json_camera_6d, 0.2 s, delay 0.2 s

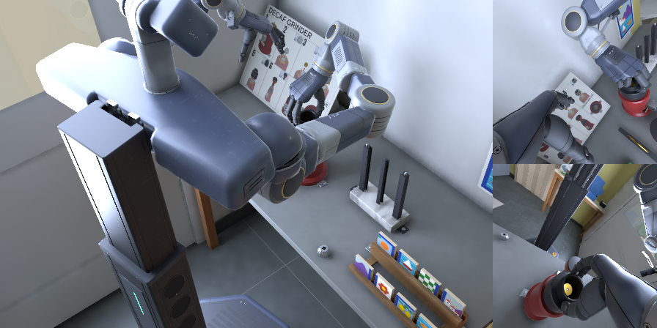R 168 -130 1497, 8 69 72, -89 38 -26, 53, tips 16 12 125, 24 80 125, 5 80 125, -10 43 56, -22 42 51. L 42 -311 1526, 8 69 72, -96 24 -12, 96, tips 15 12 123, 21 -106 124, 4 -106 125, -13 -107 122, -28 -104 102. Base. Camera 1981, -8 -69 -72
{"right": {"position": [0.168, -0.130, 1.497], "rotation": [0.454, 0.616, -0.643, -0.887, 0.380, -0.262], "gripper": 0.053, "thumb": [0.016, 0.012, 0.125], "index": [0.024, 0.080, 0.125], "middle": [0.005, 0.080, 0.125], "ring": [-0.010, 0.043, 0.056], "little": [-0.022, 0.042, 0.051]}, "left": {"position": [0.042, -0.311, 1.526], "rotation": [0.258, 0.682, -0.684, -0.963, 0.242, -0.122], "gripper": 0.096, "thumb": [0.015, 0.012, 0.123], "index": [0.021, -0.106, 0.124], "middle": [0.004, -0.106, 0.125], "ring": [-0.013, -0.107, 0.122], "little": [-0.028, -0.104, 0.102]}, "base": [0.000, 0.000, 0.000]}

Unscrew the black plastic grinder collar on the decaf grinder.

{"right": {"position": [0.168, -0.130, 1.497], "rotation": [-0.272, 0.707, -0.653, -0.958, -0.137, 0.250], "gripper": 0.059, "thumb": [0.015, 0.009, 0.125], "index": [0.023, 0.083, 0.125], "middle": [0.007, 0.083, 0.125], "ring": [-0.010, 0.041, 0.061], "little": [-0.022, 0.040, 0.056]}, "left": {"position": [0.042, -0.311, 1.526], "rotation": [0.258, 0.682, -0.684, -0.963, 0.242, -0.122], "gripper": 0.096, "thumb": [0.015, 0.012, 0.123], "index": [0.021, -0.106, 0.124], "middle": [0.004, -0.106, 0.125], "ring": [-0.013, -0.107, 0.122], "little": [-0.028, -0.104, 0.102]}, "base": [0.000, 0.000, 0.000]}
